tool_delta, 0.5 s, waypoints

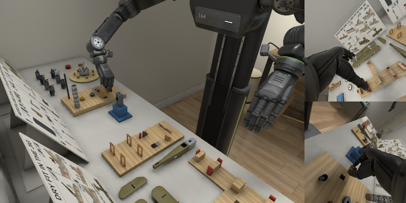R -185 505 876, -9 99 -8, 65 0 -76, 5, tips 12 27 105, 13 51 106, 5 38 53, -9 35 47, -18 35 43. L 272 308 426, 0 100 0, 73 0 68, 81, tips 13 10 103, 18 -89 104, 3 -90 105, -11 -90 102, -24 -88 86. Base. Camera 1384, 2 54 84, 100 -4 0

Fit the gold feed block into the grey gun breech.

R528566489499433500495t501510497i502491497m500500500r500500500l500500500 L500500500500500500500 B500500500
